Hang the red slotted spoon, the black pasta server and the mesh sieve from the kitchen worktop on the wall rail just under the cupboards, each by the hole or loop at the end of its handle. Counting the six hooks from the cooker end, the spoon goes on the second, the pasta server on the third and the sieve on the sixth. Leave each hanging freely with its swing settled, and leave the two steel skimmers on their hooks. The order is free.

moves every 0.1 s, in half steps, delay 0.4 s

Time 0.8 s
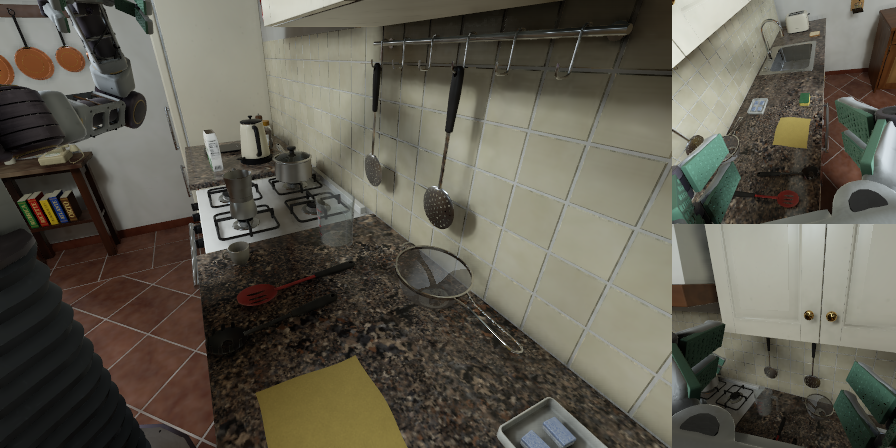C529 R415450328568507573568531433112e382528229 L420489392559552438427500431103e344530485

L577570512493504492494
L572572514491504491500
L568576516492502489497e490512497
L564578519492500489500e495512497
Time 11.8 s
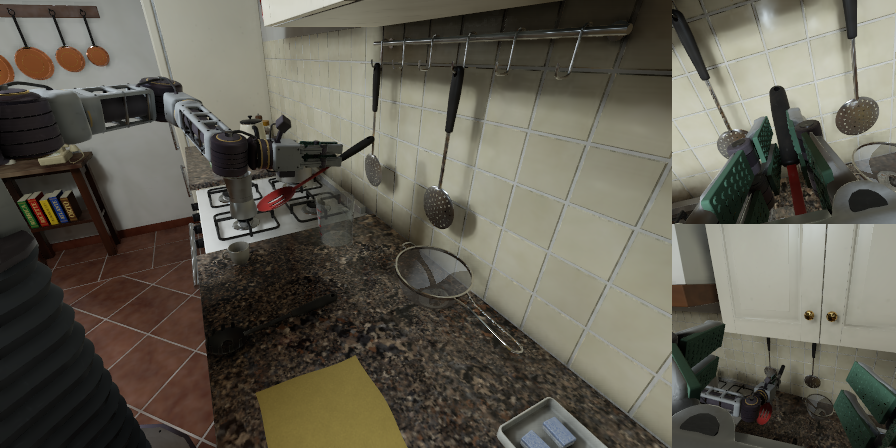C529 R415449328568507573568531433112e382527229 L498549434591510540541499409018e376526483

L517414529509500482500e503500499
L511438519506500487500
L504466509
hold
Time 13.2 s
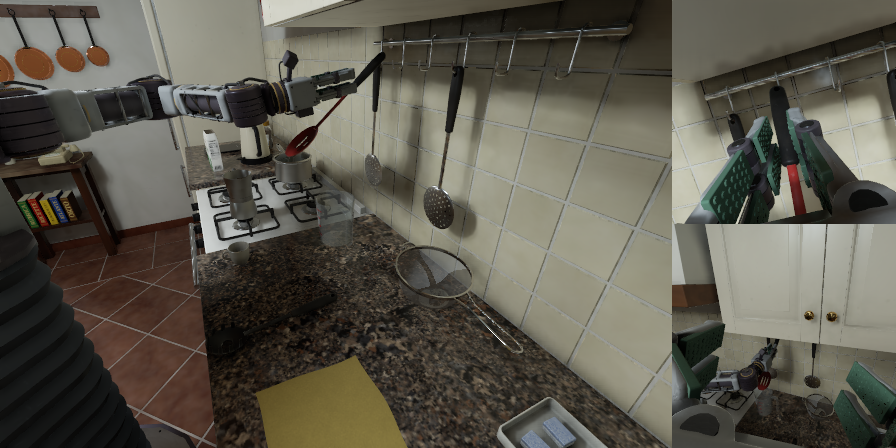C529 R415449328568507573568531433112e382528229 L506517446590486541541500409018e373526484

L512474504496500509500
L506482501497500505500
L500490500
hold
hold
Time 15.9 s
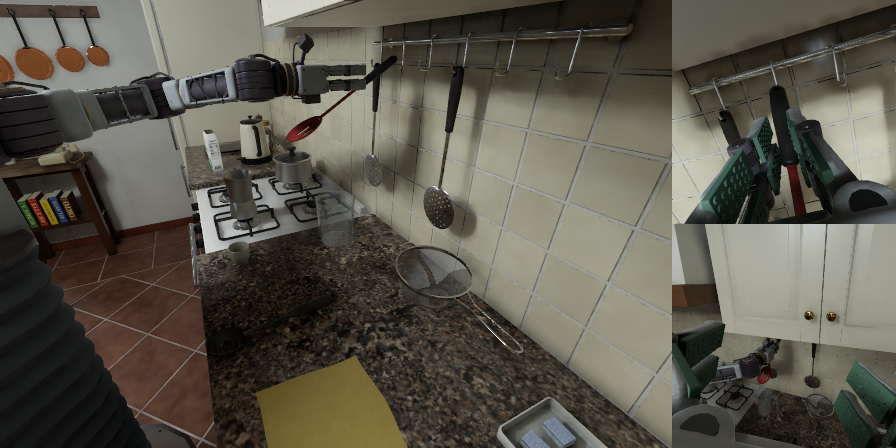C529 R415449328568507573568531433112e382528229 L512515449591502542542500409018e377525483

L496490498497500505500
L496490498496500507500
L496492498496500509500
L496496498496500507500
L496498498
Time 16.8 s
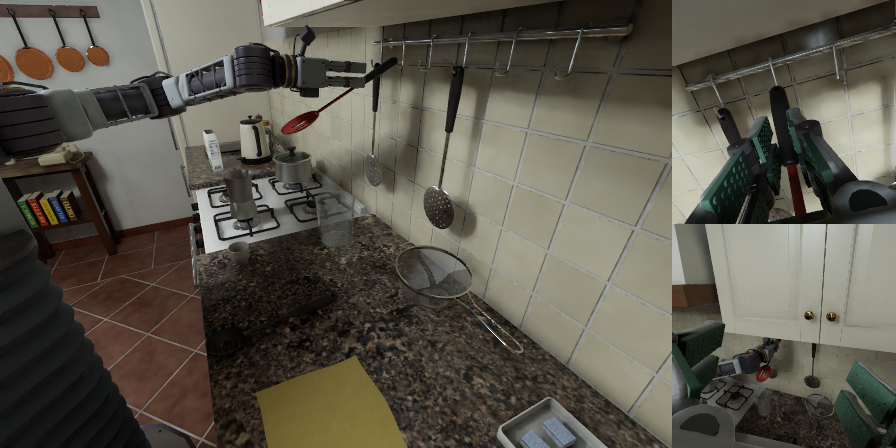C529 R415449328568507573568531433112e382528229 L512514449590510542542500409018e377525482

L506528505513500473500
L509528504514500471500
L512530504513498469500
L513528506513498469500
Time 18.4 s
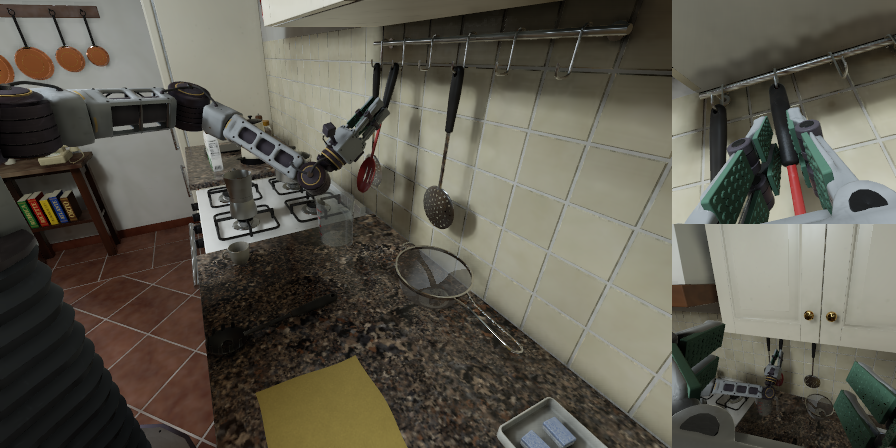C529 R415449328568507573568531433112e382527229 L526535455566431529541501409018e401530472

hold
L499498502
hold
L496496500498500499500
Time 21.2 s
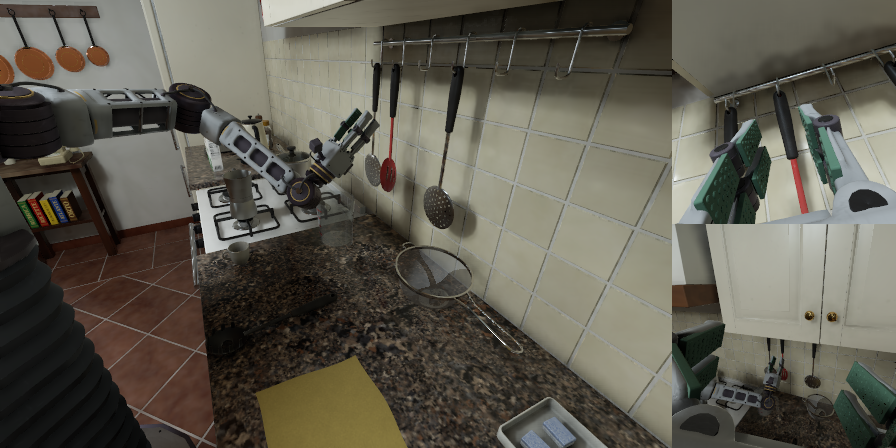C529 R414449328568507573568531433112e382527229 L513545444570438534543500410044e398531473

L460574433482496531505e530506479
L459572430482498531500
L458574432481498533500
L457574434481496533500
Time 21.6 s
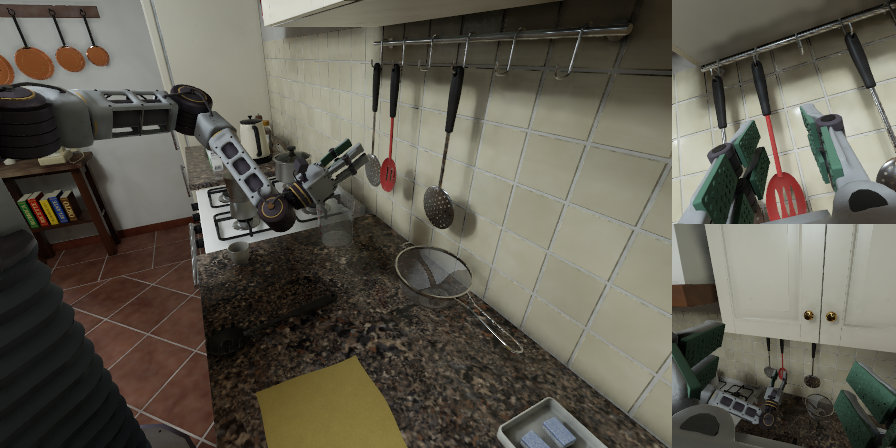C529 R415449328568507573568531433112e382528229 L507560432581458542546499411048e400532472

L458574432483496534504
L456574431481498533500
L454572435481498533500
L453574434481498533500
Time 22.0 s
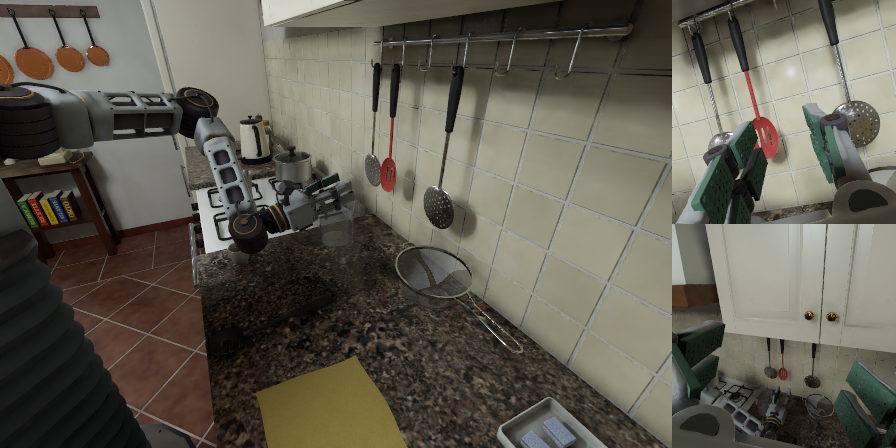C529 R414449328568507573568531433112e382527229 L497578416587487548548499413052e406535468

L453572434482498531505
L454574432481498533500e536520460
L453574434481496533500
L454570435481496533500
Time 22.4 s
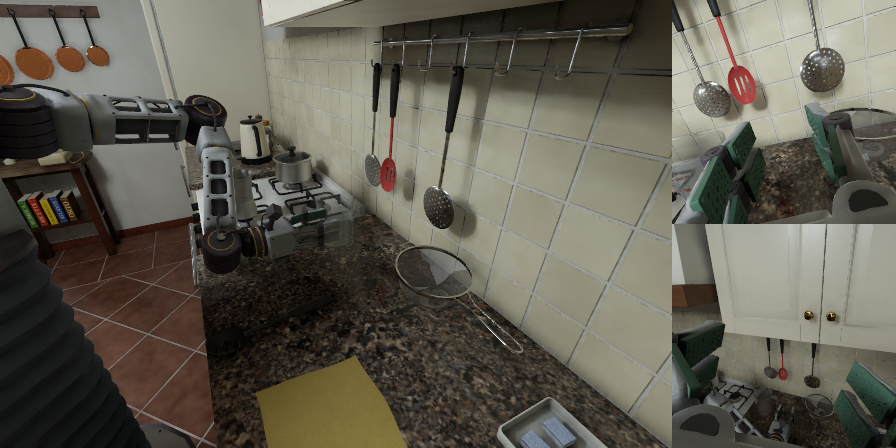C529 R415449328568507573568531433112e382527229 L488595403586515549550499413056e412539461

L455568437482498531500
L464556446483498525500
L472540461487498521503
L485518481
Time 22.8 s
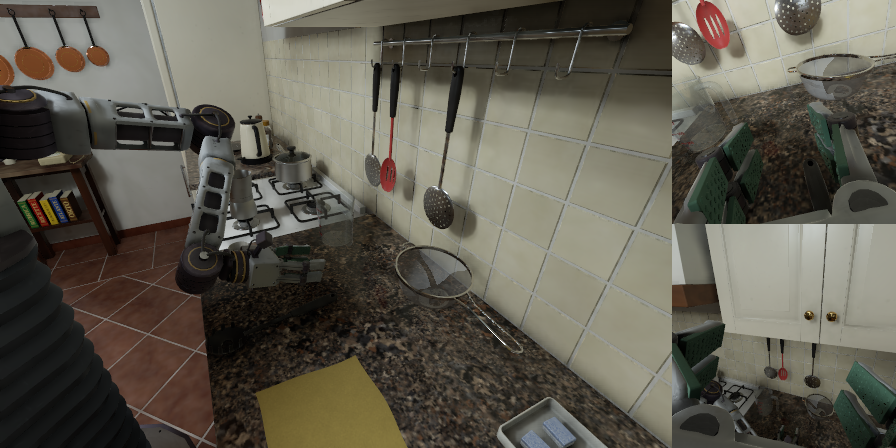C529 R415449328568507573568531433112e382527229 L480609391579538548552500415059e419544453

L492504494
hold
hold
hold
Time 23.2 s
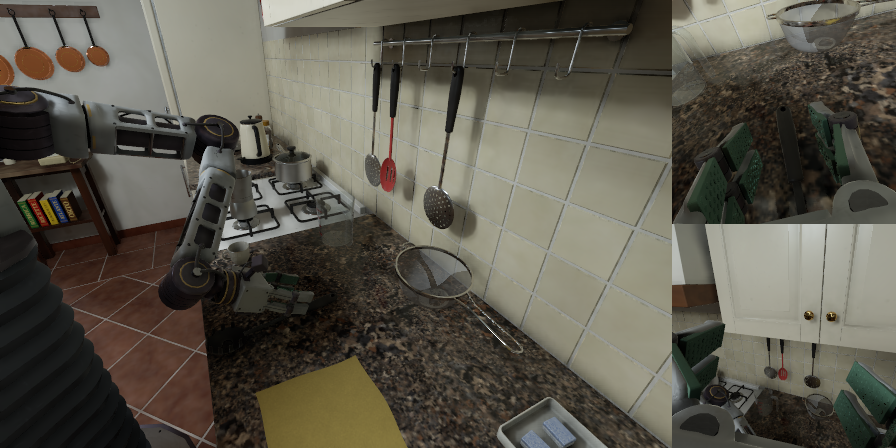C529 R415449328568507573568531433112e382527229 L474618382572553546553501415061e421548448

hold
hold
L498496499
L500498500
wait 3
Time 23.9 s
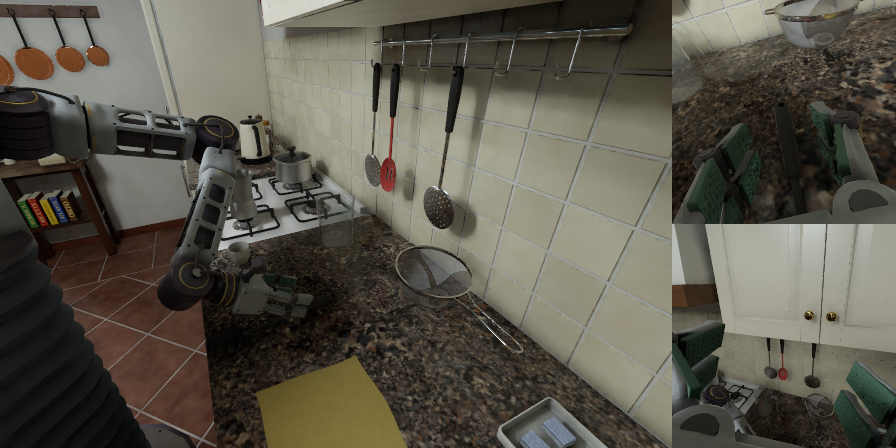C529 R415449328568507573568531433112e382527229 L474618382572553545553500415062e421548449

L496498500500502500490
L495502502
L495506502500500500481
L493508501500500500500
L494508499500502500496
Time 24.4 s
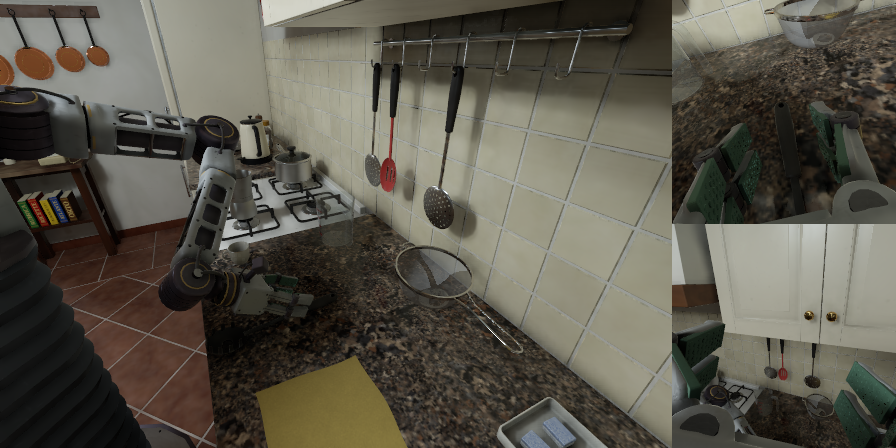C529 R415449328568507573568531433112e382527229 L474619382572553545553500415061e421548449

L496506500
L496506500
L496508500
L496510498500500500496
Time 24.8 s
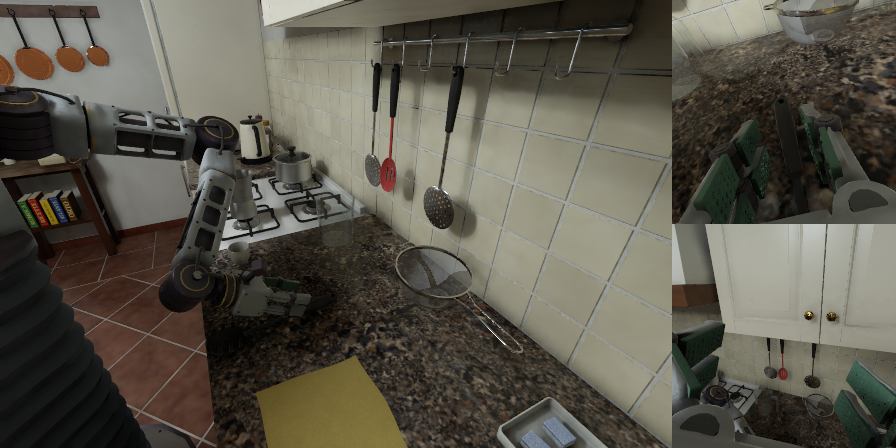C529 R415449328568507573568531433112e382527229 L474621383572553544552500415038e421549449

L496508498
L496506498
L498506499
L498504499
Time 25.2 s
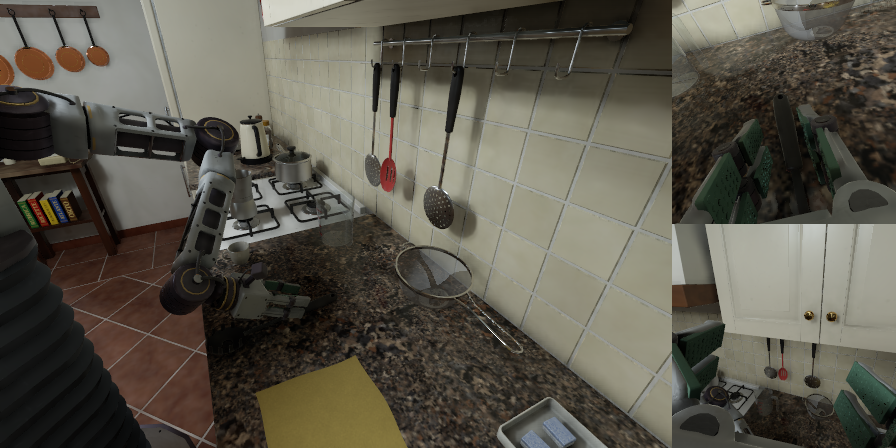C529 R415449328568507573568531433112e382527229 L473623383572553544552500415034e421550449

L498504499
L498502499500500500497
L498502499
hold
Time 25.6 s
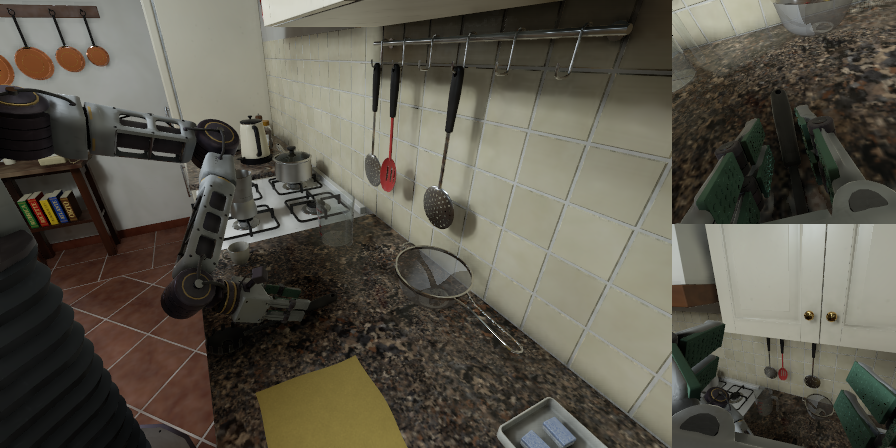C529 R415449328568507573568531433112e382527229 L473625383572553544552500415034e421551448

L496502500
L496502500
L498496499
hold
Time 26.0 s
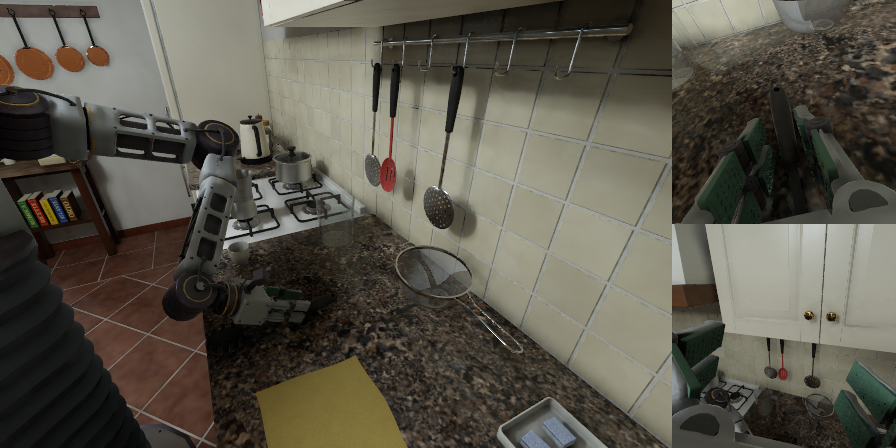C529 R415449328568507573568531433112e382527229 L474626383572553544552500415031e421551448

hold
hold
hold
hold
L496496500500500500469
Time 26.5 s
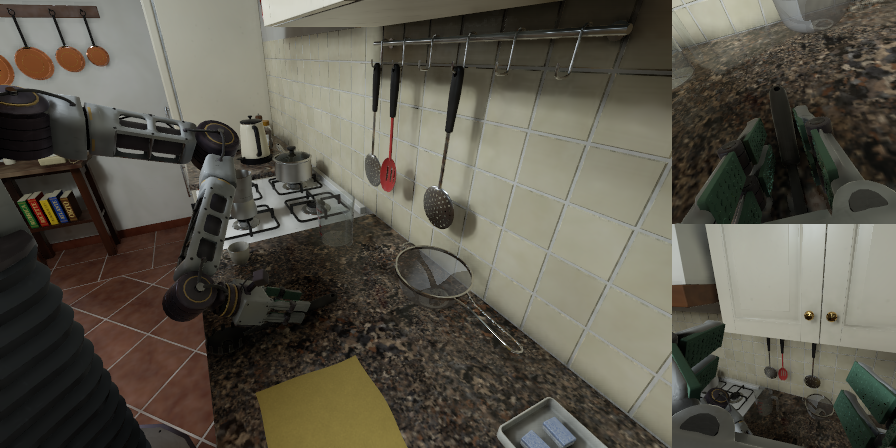C529 R415449328568507573568531433112e382527229 L474626383572553544552501415031e421551448

hold
L498496499499500497500
hold
hold
L496496498
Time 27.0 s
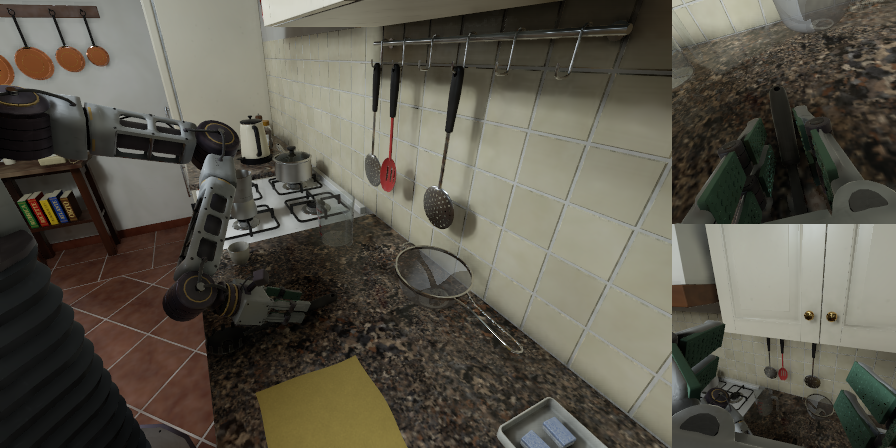C529 R415449328568507573568531433112e382527229 L473626383572553544552500415019e421551448

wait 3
L498478499
L499456502
L511432510503502495500
L523414521505504489500
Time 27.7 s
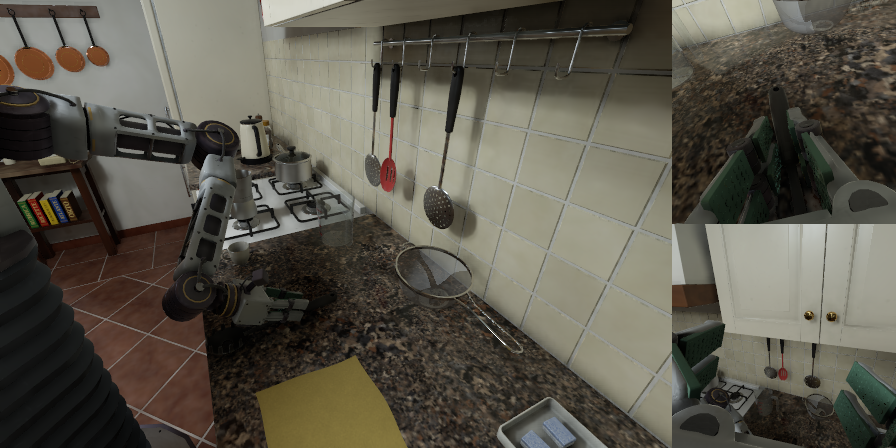C529 R415449328568507573568531433112e382527229 L473626383573553544552500415018e421551448

L534406530509504487500
L540402536510506485500
L544402538509506482500
L544402538509504482500
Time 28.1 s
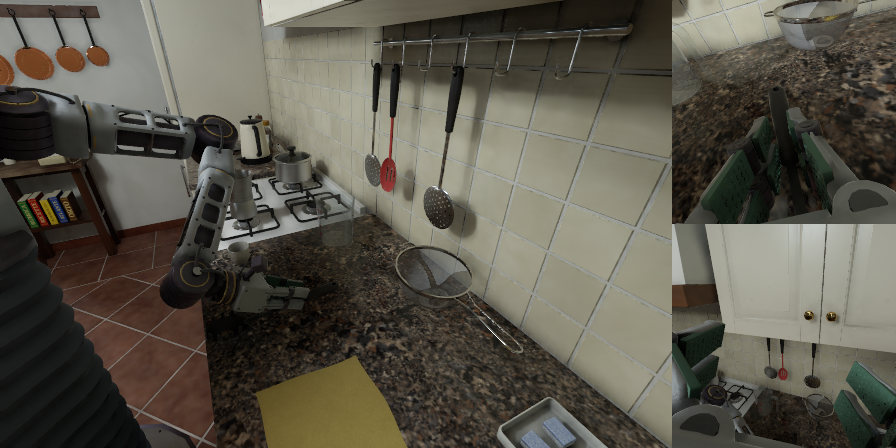C529 R415449328568507573568531433112e382527229 L477612386576548544550499413018e419546452

L541400539508504484500
L539400538508504484500e473466531
L539400538506504483500e476464526
L539402538506504483500e474470525
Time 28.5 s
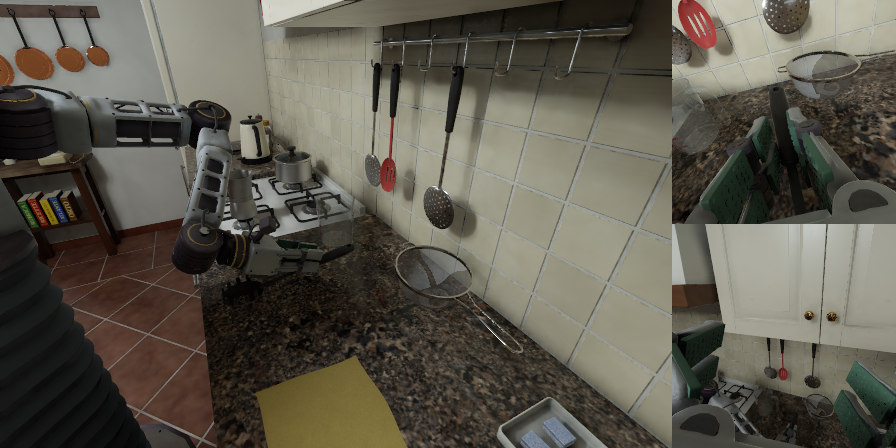C529 R415449328568507573568531433112e382527229 L486594393582538543547499412018e414539460

L538402539508504484500
L538398539508502484500
L538398539506502483500
L537398539506502483500
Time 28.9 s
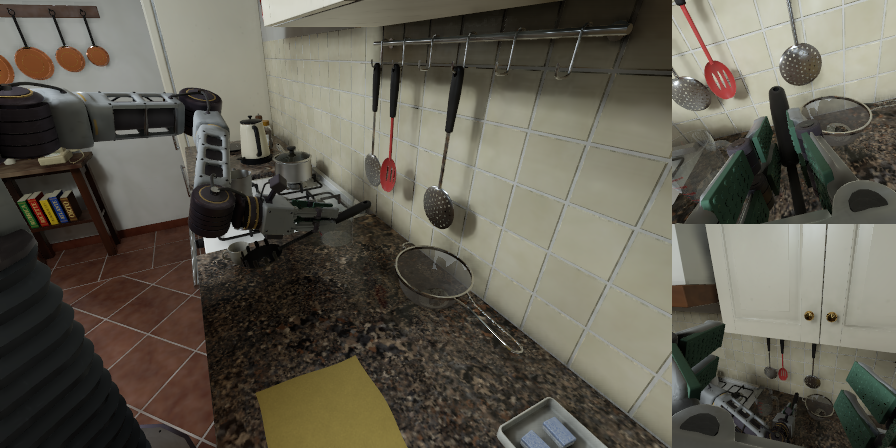C529 R415449328568507573568531433112e382528229 L496571403587525542544498410018e407531467

L537398539508502484500
L535400538507502486500
L535398538507502486500
L533398537507500486500
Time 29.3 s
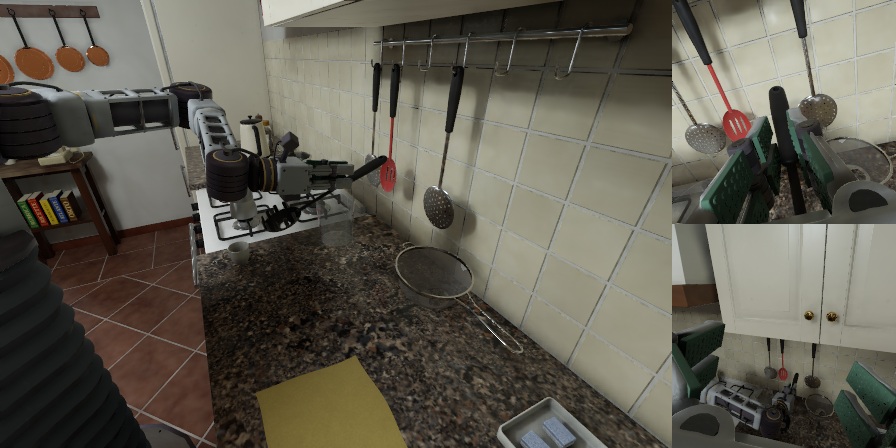C529 R415449328568507573568531433112e382527229 L505551411590513542542498409018e401528472

L533398537507500486500
L531402536507500486500
L524416528507500490500
L515440519505500494500
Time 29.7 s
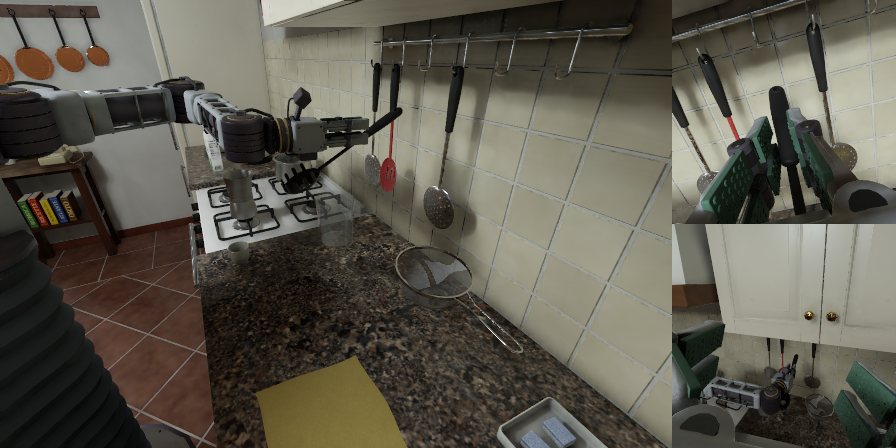C529 R415449328568507573568531433112e382527229 L514530419591501542542499409018e398526474

L506464510503500495500
hold
hold
hold
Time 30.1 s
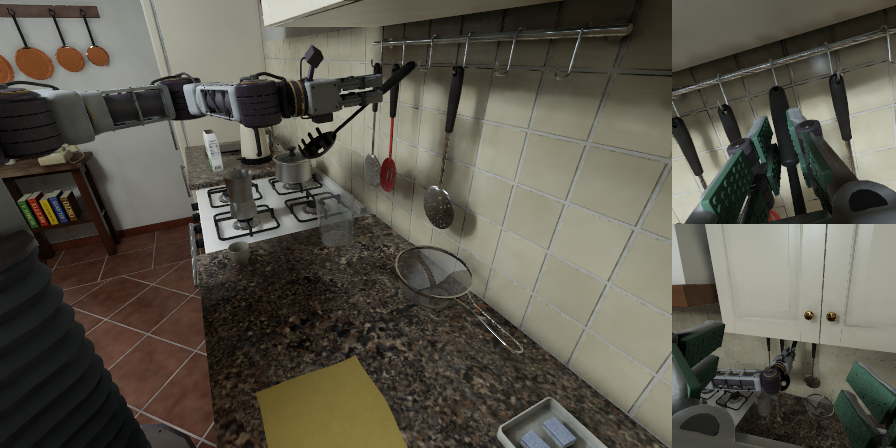C529 R415449328568507573568531433112e382527229 L519515425591494542542500409018e397525474

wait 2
L496496496
hold
L495496497
hold
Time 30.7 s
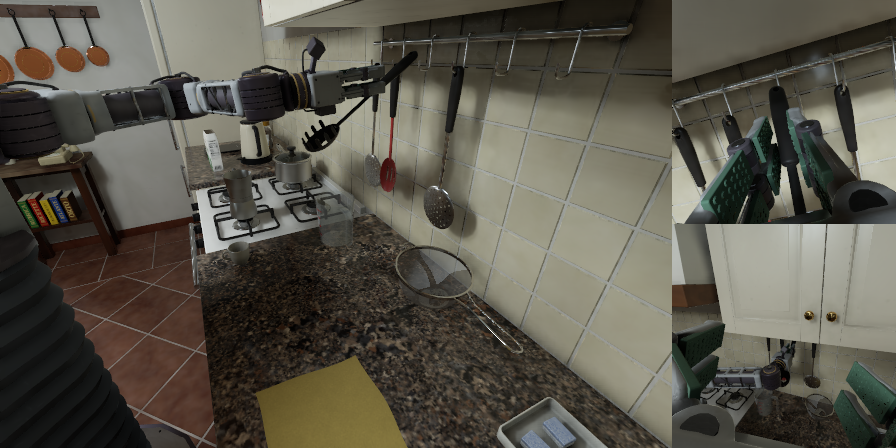C529 R415449328568507573568531433112e382527229 L519515425591493542542500409018e397524474

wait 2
L500494500499500502500
L504492500498500504500
L506488501498500504500
L504488502498500504500
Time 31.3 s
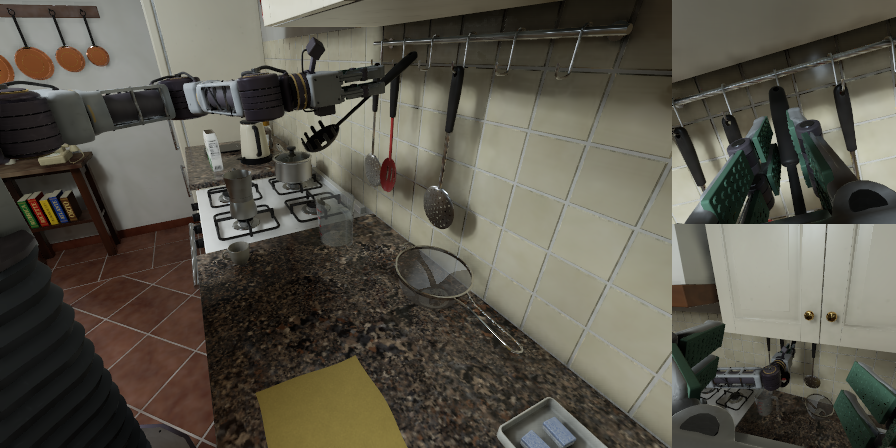C529 R415449328568507573568531433112e382527229 L519515425591493542542500409018e397524474

L504490502498502504500
L504492502498502504500
L502494501499500506500
L500498500499500506500
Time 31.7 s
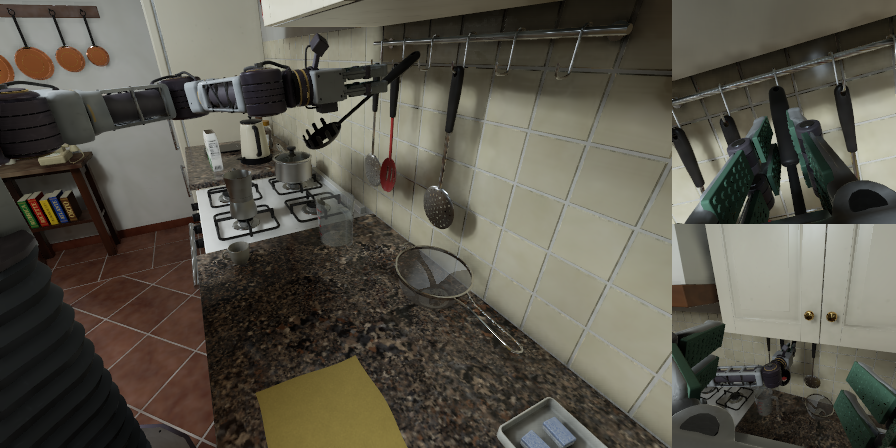C529 R415449328568507573568531433112e382527229 L521514425591497542542500409018e398524474

L498500499497500505500
L496500498
L495500497
L493500496
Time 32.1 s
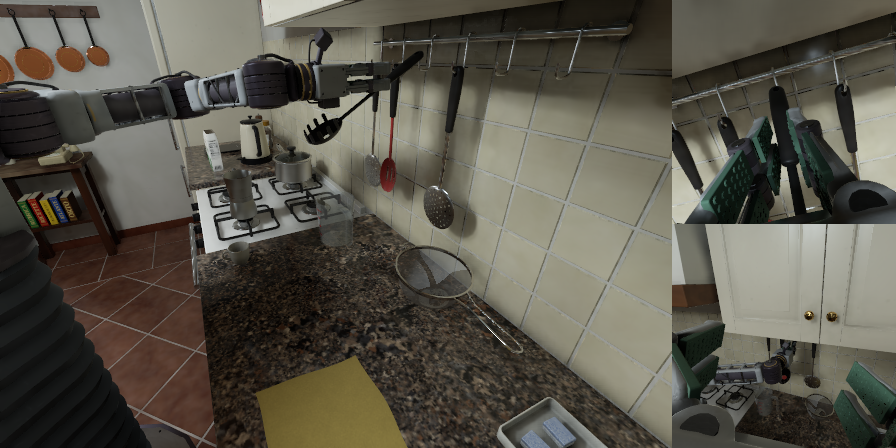C529 R415449328568507573568531433112e382527229 L522514426591500541541500409018e398524473

hold
L496496498
hold
hold
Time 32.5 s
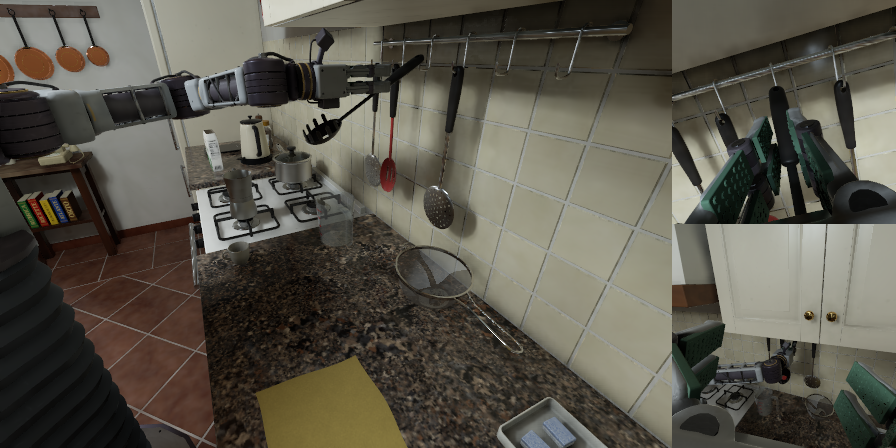C529 R415449328568507573568531433112e382527229 L522514426591502541541500409018e398524473

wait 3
L496494498498500504500
L498492499497500505500
L498490499496500507500
L496492498496500509500
L495494497496500507500
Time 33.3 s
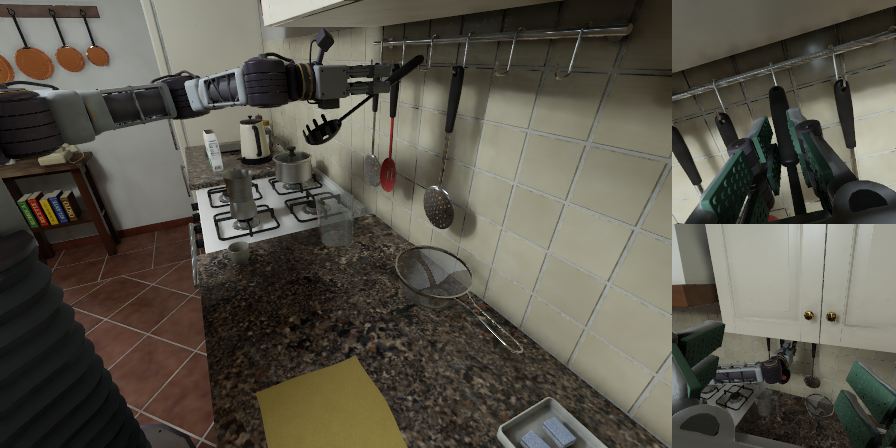C529 R415449328568507573568531433112e382527229 L522514426591502541541500409018e398524473

L496498498
L498502499
L498506499502500496500
L501514503506498487500
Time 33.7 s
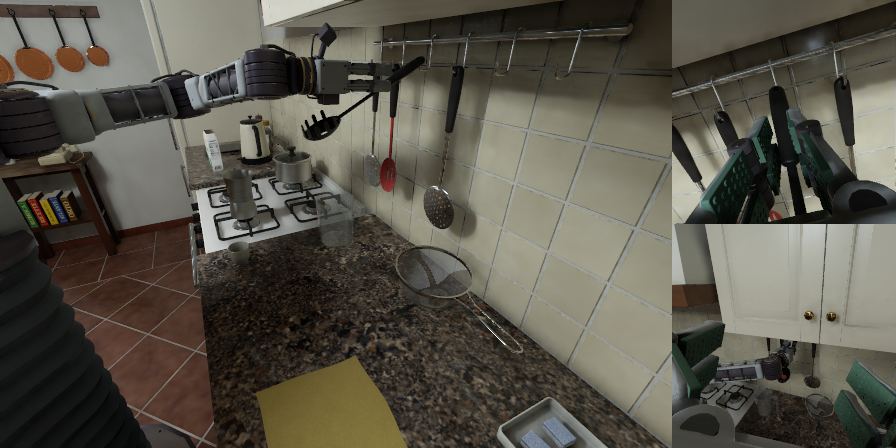C529 R415449328568507573568531433112e382527229 L522514426591509541542500409018e399523473

L503524504511498479500
L507528504513500473500
L509530504514500471500
L511528505513500469500
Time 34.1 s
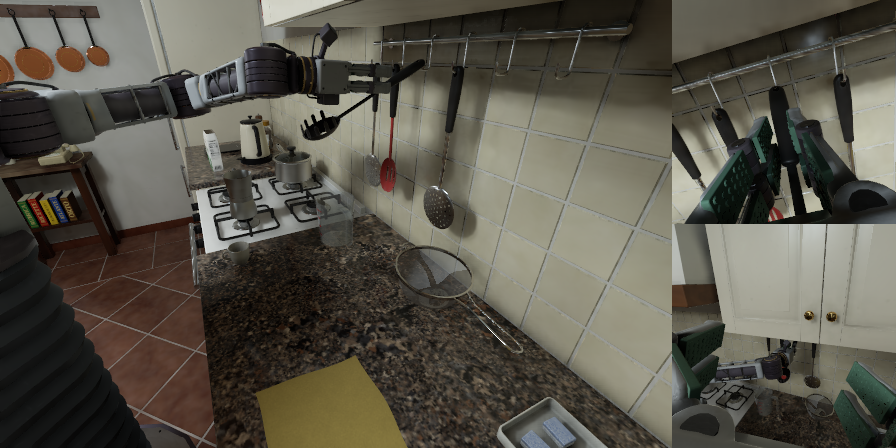C529 R415449328568507573568531433112e382527229 L523516426591505542542500409018e399524473

L513528506513500469500
L516528508516498468500
L517526511517498466500
L519524512515498465500
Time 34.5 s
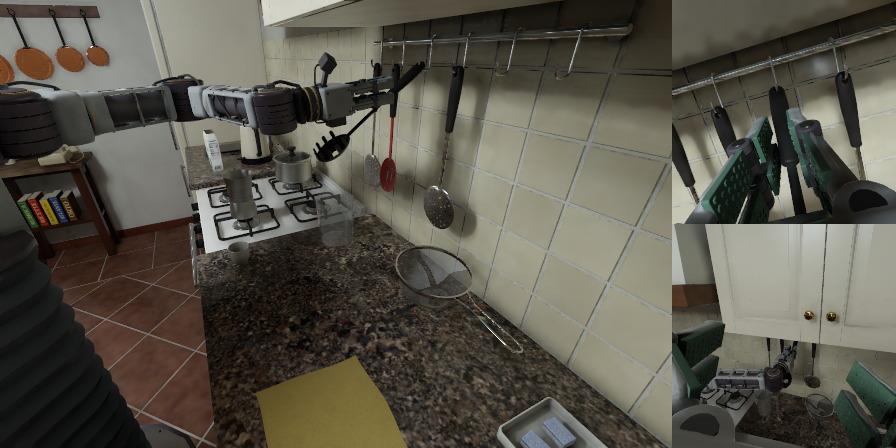C529 R415449328568507573568531433112e382527229 L525522427590486542542500409018e399526473

L521522513514500467500
L523520512514498467500
L523518512514498467500
L520512510511498474500
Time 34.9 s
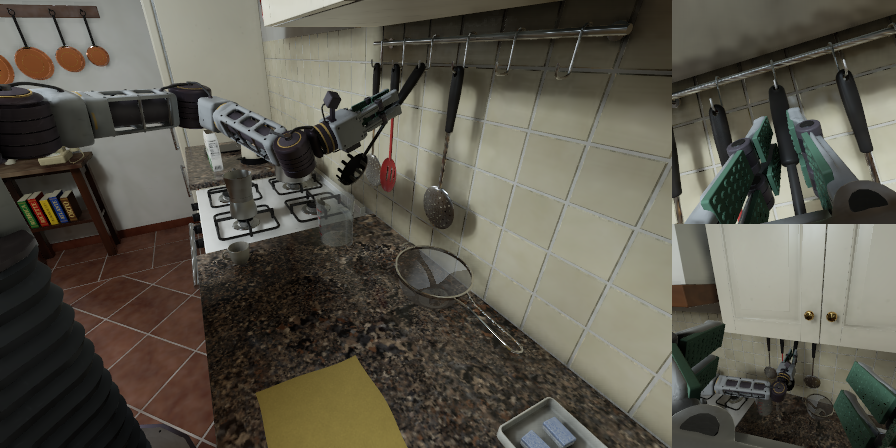C529 R415449328568507573568531433112e382527229 L530529429582456537542500409018e405530469

L513506509507498481500
L510504507505498485500
L510504507505498485500
L510504507505498485500
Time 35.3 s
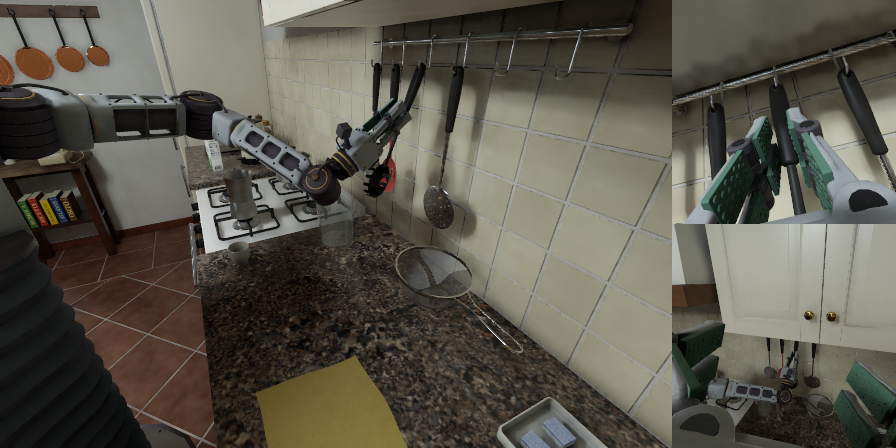C529 R415449328568507573568531433112e382527229 L535534432569435531541500409018e413536462

L512502508504500488500
L512502508504500488500
L509502509504498488500
L508502506503498490500
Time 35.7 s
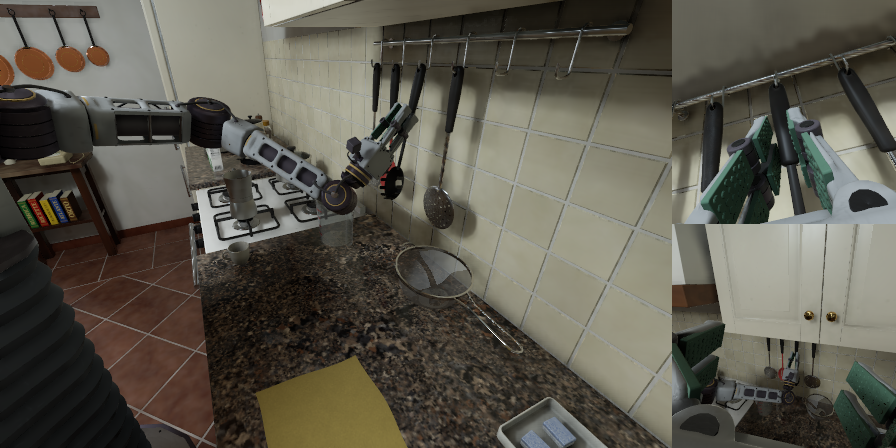C529 R414449328568507573568531433112e382527229 L538535433561426528542500409018e418539456

L506502505502498492500
L503502504
hold
hold
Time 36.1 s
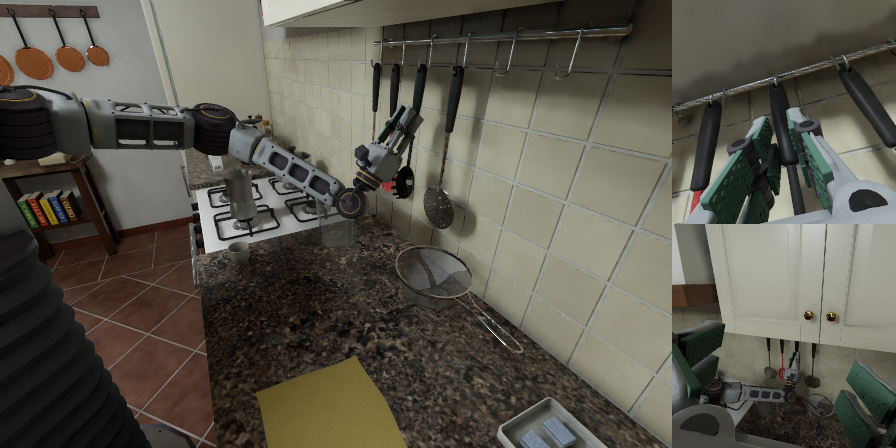C529 R415449328568507573568531433112e382527229 L541536434554420524541501409018e422542450

L496496500500500500500
hold
hold
hold
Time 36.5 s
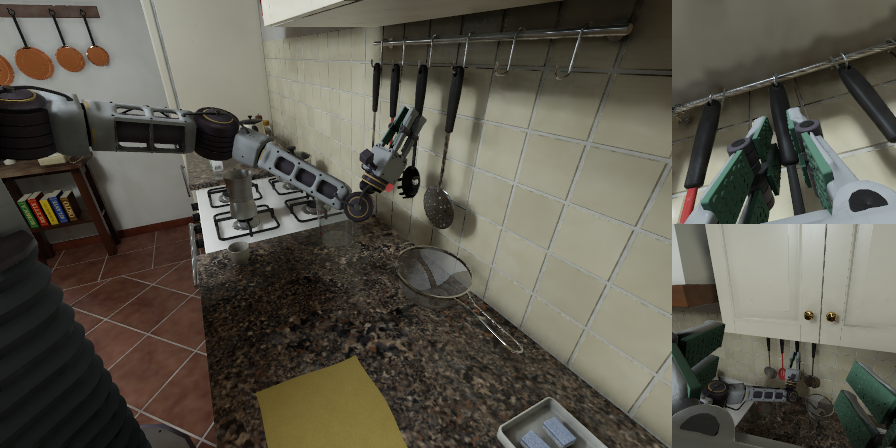C529 R415449328568507573568531433112e382527229 L542537435552418523542501409018e423543448

L496494498500500500500
hold
hold
hold
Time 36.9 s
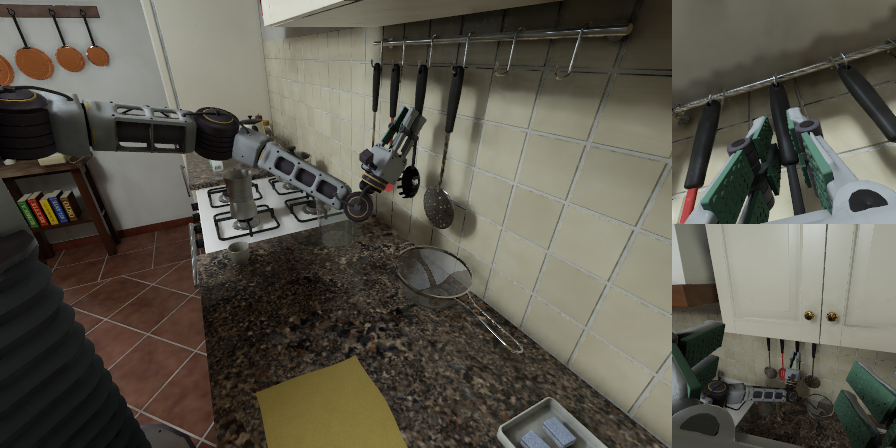C529 R415449328568507573568531433112e382527229 L543537435552417522541502409018e423543449

L495494497500500500521
hold
hold
hold
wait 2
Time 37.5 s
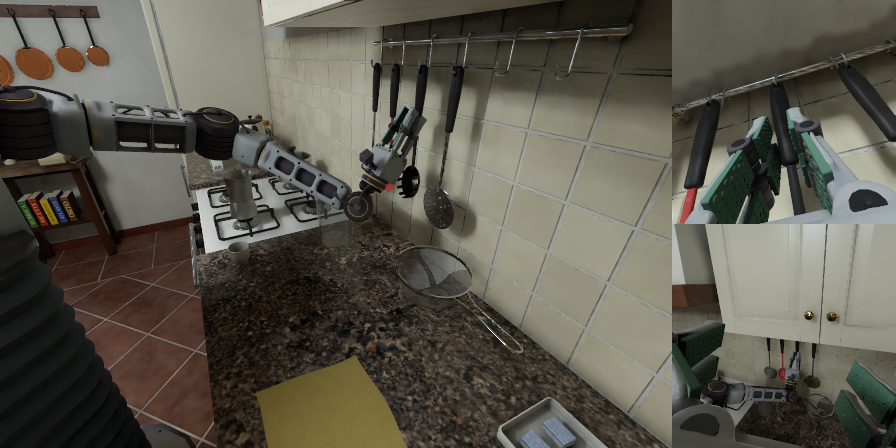C529 R415449328568507573568531433112e382527229 L542536435552418522541502409035e423542449

L474500489496500504500
L450504479494498508500
L437508466494500513500
L436510454495504515504
L457514443498510521500
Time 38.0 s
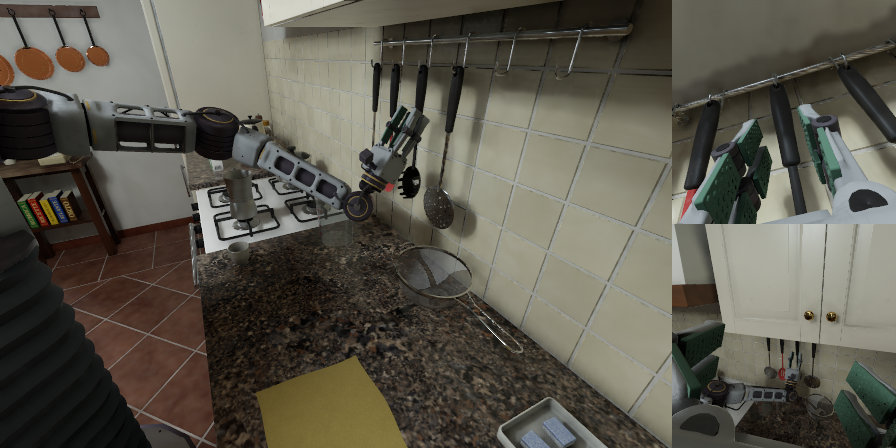C529 R415449328568507573568531433112e382527229 L541537434553418523541501409040e422542450

L490520435501516525505
L512524432504520529500
L519524436504522529500
L521522441506526528500
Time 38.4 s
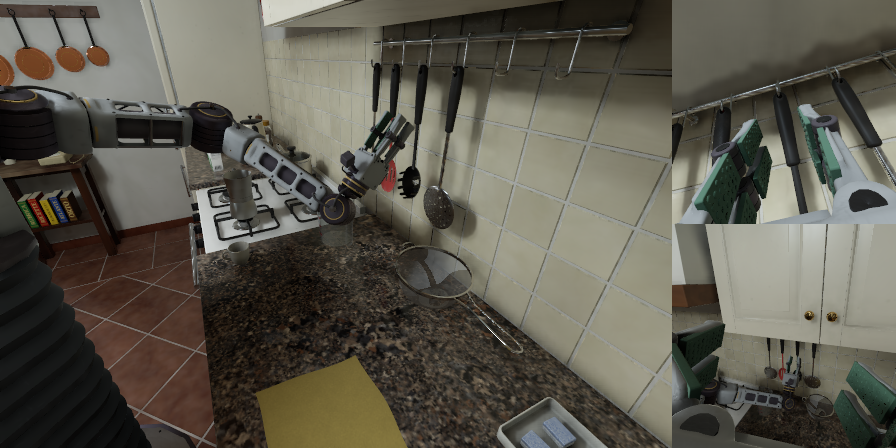C529 R414449328568507573568531433112e382527229 L530540426563427525539502408044e414539460

L521520445507526526505
L519520449507526526500
L520520452509526527500
L522520453509528527500
